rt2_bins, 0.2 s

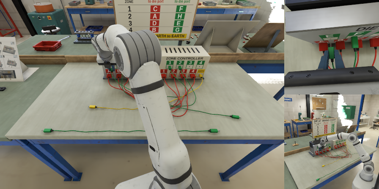R 733 95 118, 42 -13 -90, -30 -95 0, 15. Base. Camera 3 125 550, 70 -22 -68, -30 -95 0

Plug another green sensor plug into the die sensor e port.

0 130 127 128 126 128 126 255 128 128 128
